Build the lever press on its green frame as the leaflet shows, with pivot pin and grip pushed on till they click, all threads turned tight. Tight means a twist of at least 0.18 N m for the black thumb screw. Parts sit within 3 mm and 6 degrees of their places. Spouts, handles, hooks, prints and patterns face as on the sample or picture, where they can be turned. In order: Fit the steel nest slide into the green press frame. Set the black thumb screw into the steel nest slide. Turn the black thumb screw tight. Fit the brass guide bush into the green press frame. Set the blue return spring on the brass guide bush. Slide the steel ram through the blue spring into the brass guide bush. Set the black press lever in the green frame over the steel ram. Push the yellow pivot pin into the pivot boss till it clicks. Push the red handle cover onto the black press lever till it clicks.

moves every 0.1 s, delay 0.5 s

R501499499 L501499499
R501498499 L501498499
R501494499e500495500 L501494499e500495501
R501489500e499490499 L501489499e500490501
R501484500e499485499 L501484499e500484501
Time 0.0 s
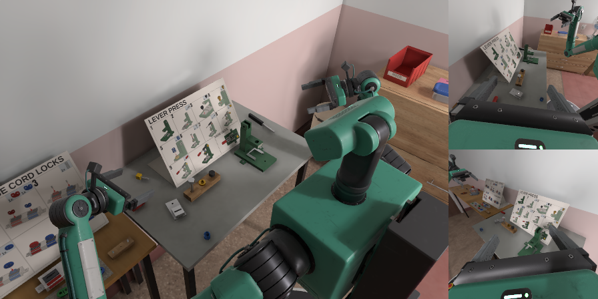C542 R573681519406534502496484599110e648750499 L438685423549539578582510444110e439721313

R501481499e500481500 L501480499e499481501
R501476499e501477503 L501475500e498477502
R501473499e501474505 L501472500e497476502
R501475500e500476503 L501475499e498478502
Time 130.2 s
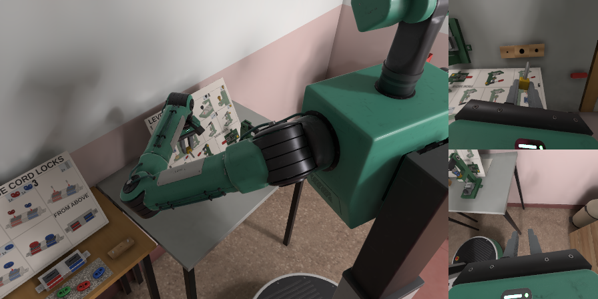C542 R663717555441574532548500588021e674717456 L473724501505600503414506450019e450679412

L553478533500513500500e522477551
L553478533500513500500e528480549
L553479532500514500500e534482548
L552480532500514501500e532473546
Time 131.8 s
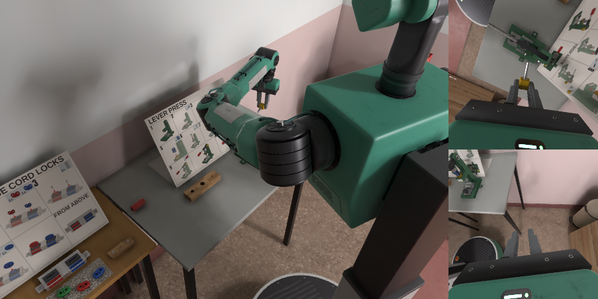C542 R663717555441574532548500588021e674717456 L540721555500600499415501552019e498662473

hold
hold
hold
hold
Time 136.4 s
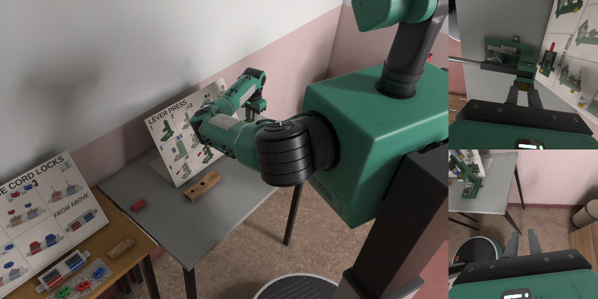C542 R663717555441574532548500588021e674717456 L530734549501600500427500568019e489669465

hold
L501498499
L502496501
L506492506
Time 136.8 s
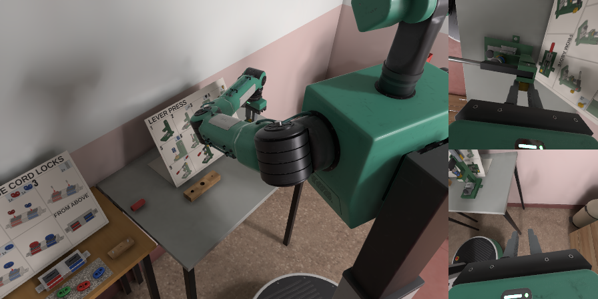C542 R663717555441574532548500588021e674717456 L530734549500600501427500568029e489668466

L511488511500501500500
L511481511498505501500
L506474506496513504500
L497465499495522507500
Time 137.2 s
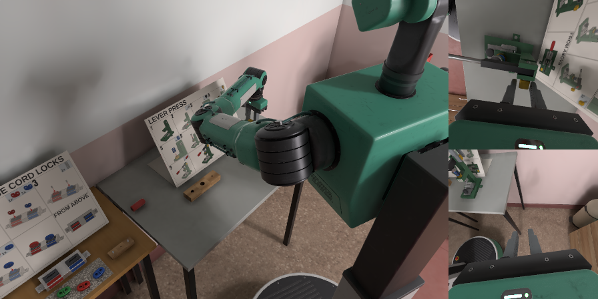C542 R663717555441574532548500588021e675717456 L531734550500600501427500568029e489668466

L488459491494531509500
L482455486494537512500e486468506
L479454485494540514500
L479456486496540515500
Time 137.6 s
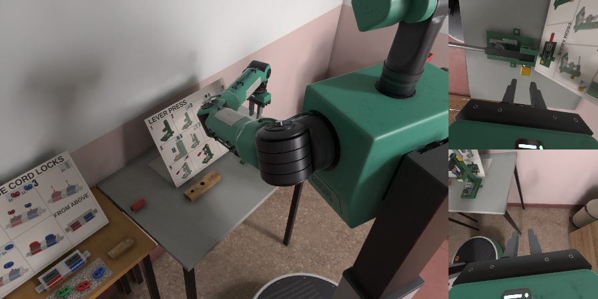C542 R664718555441574532548500588021e675717456 L535726554498600498433500575029e495663471

L480461488498539515500
L481469489500538514500
L482481491502536513500
L483490492504534512500e473484486
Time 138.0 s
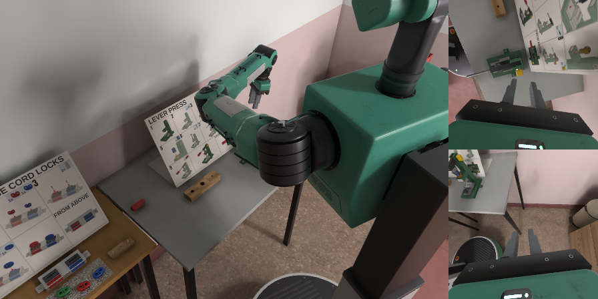C542 R663717555441574532548500588021e674717456 L529709551479598496478499598029e490651474

L485496493505533511500e472486483
L486497493506532510500e470487480
L487498493507532509500
L488498494508531508500
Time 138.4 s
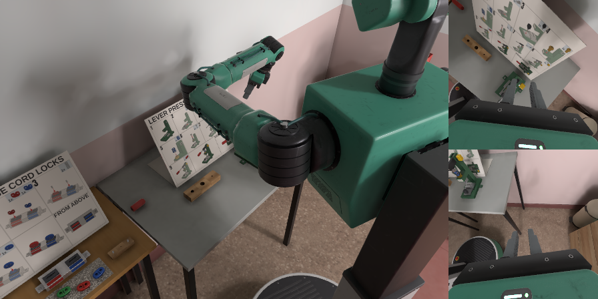C542 R663717555441574532548500588021e674717456 L521696547462591514533500594029e478640470

L490498494509530506500
L492498494508524504500
L495498496505516502500
L498499498503509501500
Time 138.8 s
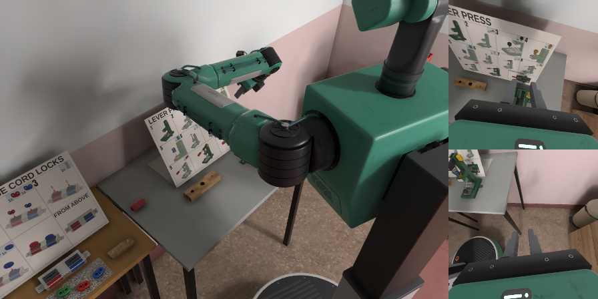C542 R663718555441574532548500588021e675718456 L515695544462583541573500568029e465635462

hold
hold
hold
hold
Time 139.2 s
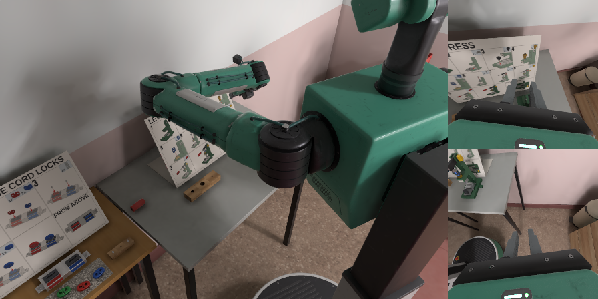C542 R663717555441574532548500588021e675717456 L512694543473575560591500541029e456634453

B502497504
B507488514
B515476530
B523464545
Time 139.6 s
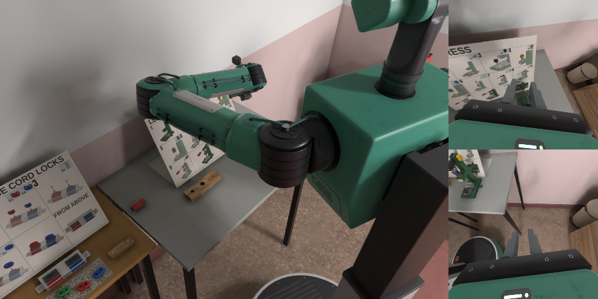C542 R663717555441574532548500588021e675717456 L512694543476574563593500536029e454633451

B529455555
B533450561
B534449564
B533451563
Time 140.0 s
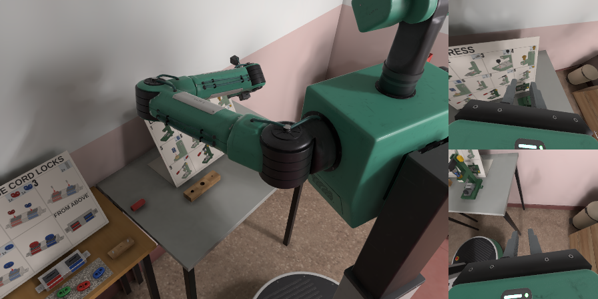C542 R659716561440574530545500589021e675717464 L508694542474574562592499540029e455633449

L499498496500500500500 B528457556
L499498496 B522466544
B515477529
B507489514
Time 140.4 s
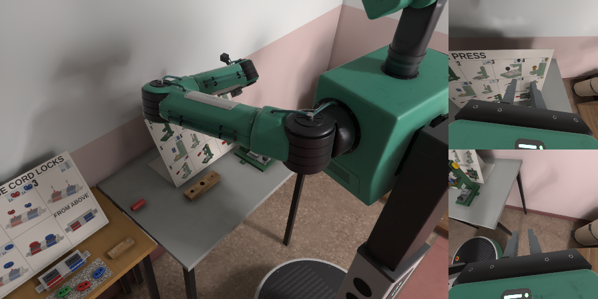C542 R642718593435574519529500596021e674717498 L497695549463574556583500555029e459634446

hold
hold
hold
hold
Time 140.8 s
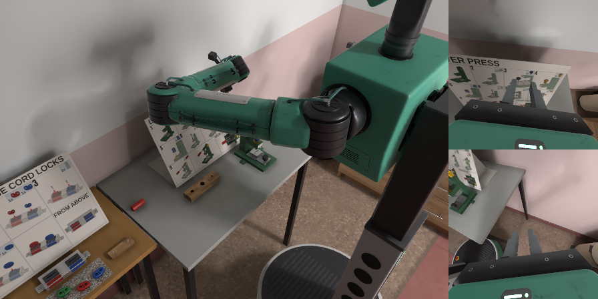C542 R625718612434574511516500599021e670717520 L487695550457575551576500565029e462633443

hold
hold
hold
hold
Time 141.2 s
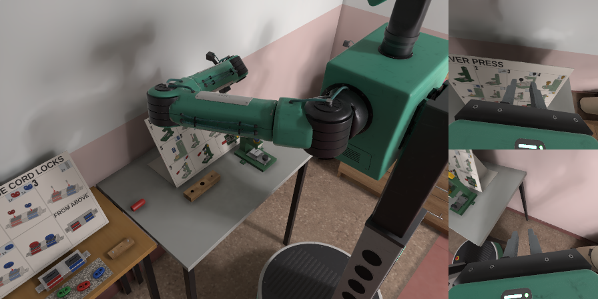C542 R623717612433574510515500599021e668717524 L486694548456574550575500566029e463633442

hold
hold
L499499492500497500511
L497499482499493499500
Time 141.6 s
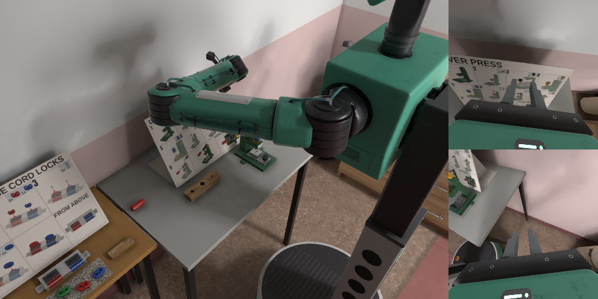C542 R623718614433574510515500599021e668717524 L486694550456574550575500566029e463633443

L494500463499486498500
L491500447499480498500
L486500436498475498500
L482500432498471497500
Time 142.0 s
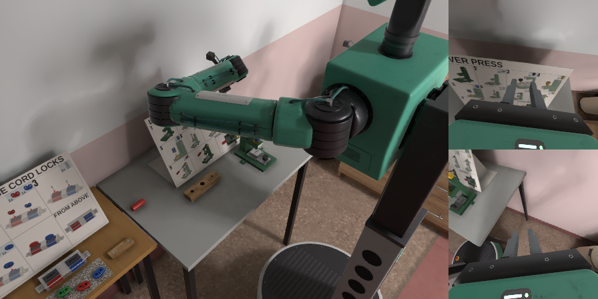C542 R624717613433574510515500599021e668717524 L485694548455574549574500567040e463633443

L474500434498469496500
L467500437499467495500
L461500439499466495500e496499463
L459501441499466495500
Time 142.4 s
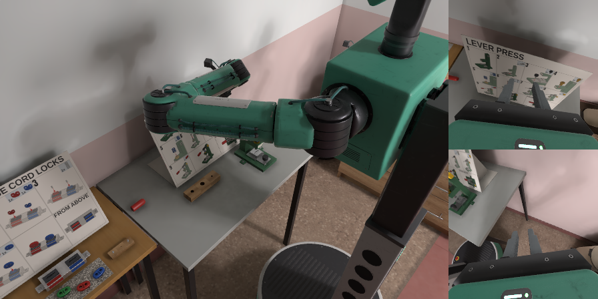C542 R624717613433574510515500599021e668717524 L481694529446577535554500584040e460634433

L459501443500466495500
L461504446501467496500
L464514455501471496500
L467527465501476497500
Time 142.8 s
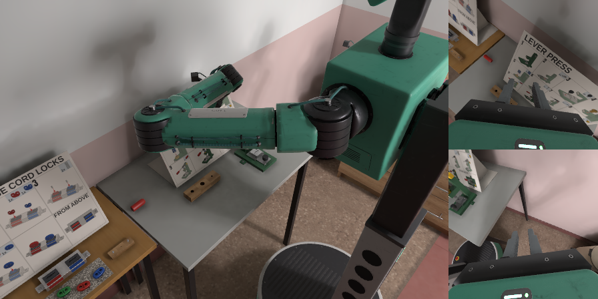C542 R623717613433574510515500599021e668717524 L468695503442581507511499599040e458636417

L471543476501481498500
L473553485501485499500e503518501
L474558490501487499500
L475558491501488499500
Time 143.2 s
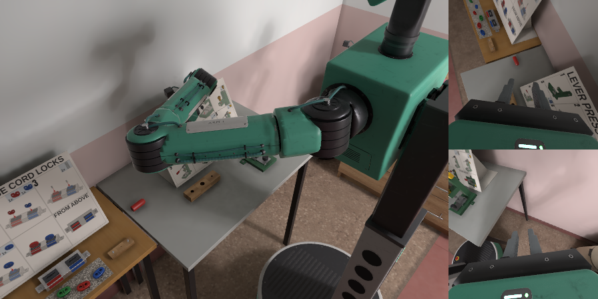C542 R623717613433574510515500599021e668717524 L451698482450585482465500594040e458637402

L476560490501488499500
L475559491502488499500
L476556491502489499500
L479549493502490499500e506522520
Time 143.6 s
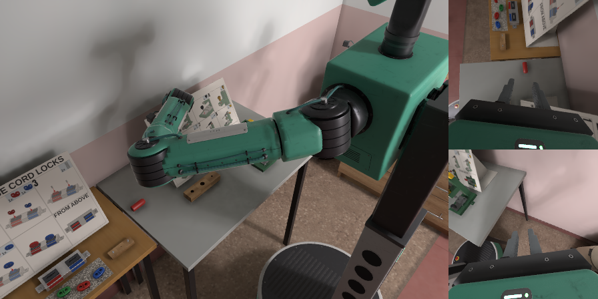C542 R623717613434574510515500599021e668717524 L438719475459586471443500582040e459644401

L486536495502493500500
L492520498501496500500
L497508499
hold
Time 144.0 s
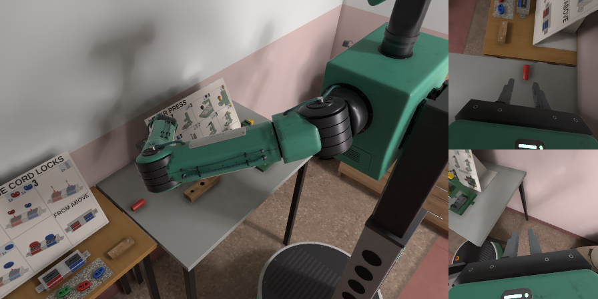C542 R623717613434574510515500599021e668717524 L428744470466588466429501571040e462656406

L501499500
hold
hold
hold
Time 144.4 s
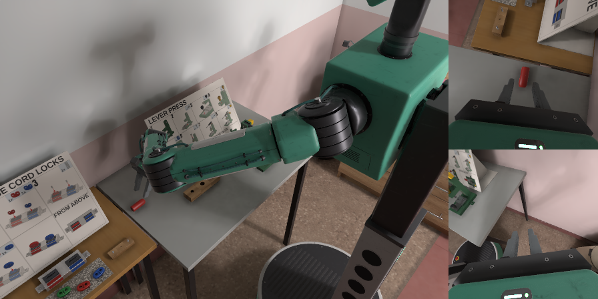C542 R623717613434574510515500599021e668717524 L423755469470588464424501565040e463660410

L501499500
L501499501
hold
L501499500
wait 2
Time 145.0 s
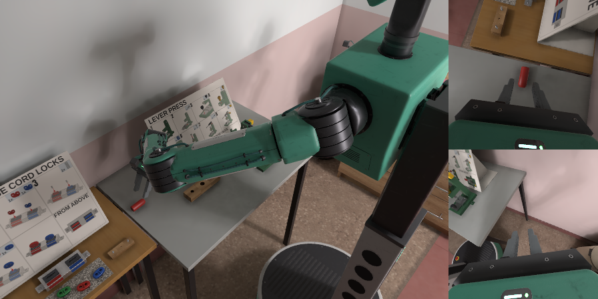C542 R623717613434574510515500599021e668717524 L423755469469588464424500565040e463660410

L500502498
L499506497501501500500
L497512495501502500500
L495515493500503500500
L495517493
L496515494
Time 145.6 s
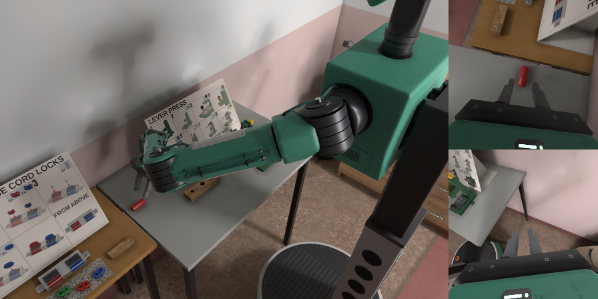C542 R623717613434574510515500599021e668717524 L424755470469588464424500565040e464661411

L496513495
L497511495
L498508496
L499505497
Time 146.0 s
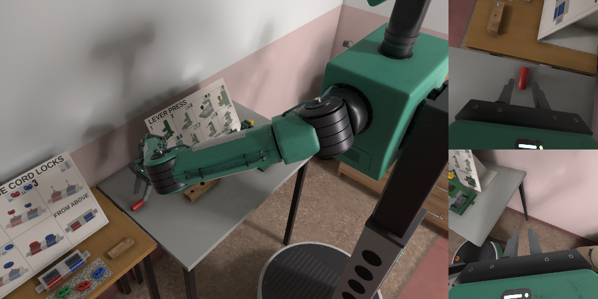C542 R623717613434574510515500599021e668717524 L422760468469588465426500568040e465663411

hold
hold
L500499499500500501472
L500499499
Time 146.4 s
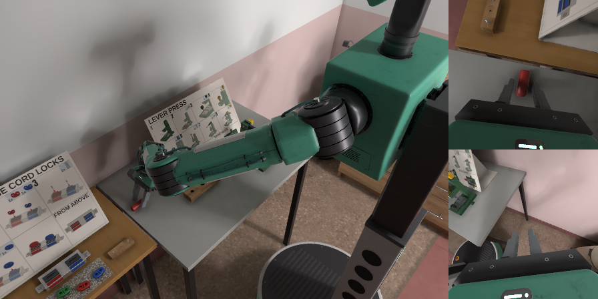C542 R623717613434574510515500599021e668717524 L420766466469588465426500568040e466666412

hold
hold
hold
hold
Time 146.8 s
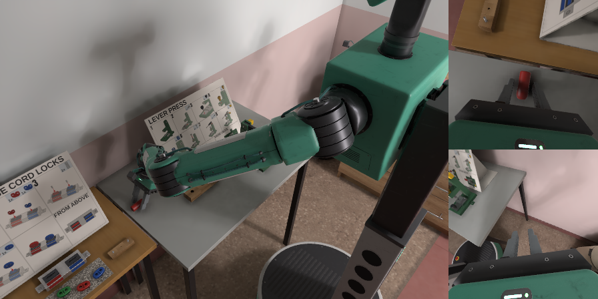C542 R623717613434574510515500599021e668717524 L420767465468588465426500568040e466666412

L501496500
L502491500500501500500
L508484500500503500500
L518478501500505500500
L533475503500509500500e494485482
L547475504500513500500e495485481
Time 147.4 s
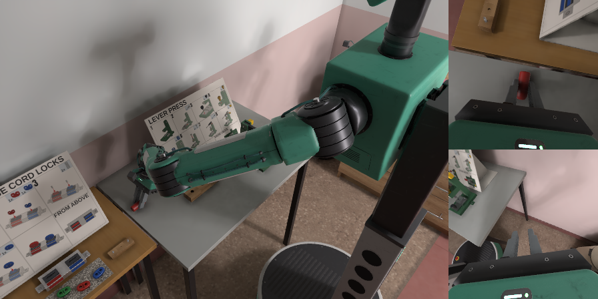C542 R623717613434574510515500599021e668717524 L420767465468588465426500568022e466666412

L556477506500515500500
L561478507500516500500
L562478507499517500500
L562478507499517500500
